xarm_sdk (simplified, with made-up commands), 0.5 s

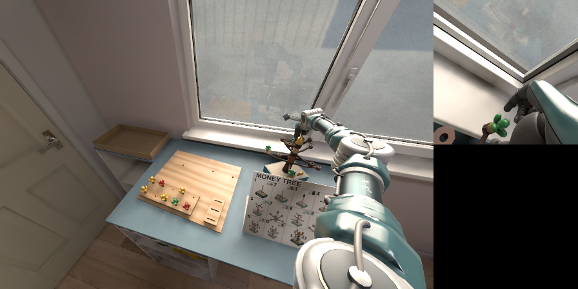R 475 -778 1095, -3 -1 -100, 59 -81 -1, 29, tips 15 16 124, 15 78 125, 6 44 74, -10 41 66, -21 39 59. Base. Head -30 40. Camera 126 -51 1614, 66 -38 -64, -50 -87 0
arm.set_servo_cartesian([474.7, -778.4, 1095.2, -179.5, 2.1, 36.3])
arm.set_gripper_position(259)
arm.move_thumb(15.2, 16.3, 124.1)
arm.move_index(14.9, 77.6, 125.2)
arm.move_middle(6.0, 43.6, 74.2)
arm.move_ring(-10.1, 40.8, 65.6)
arm.move_little(-21.1, 39.3, 59.5)
base.move(0.0, 0.0, 0.0)
head.move(-30.0, 39.9)

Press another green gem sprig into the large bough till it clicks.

arm.set_servo_cartesian([474.9, -778.0, 1083.5, -179.6, 2.1, 37.5])
arm.set_gripper_position(241)
arm.move_thumb(15.2, 18.3, 124.1)
arm.move_index(14.9, 74.6, 125.2)
arm.move_middle(5.9, 43.6, 74.6)
arm.move_little(-21.2, 39.3, 59.3)
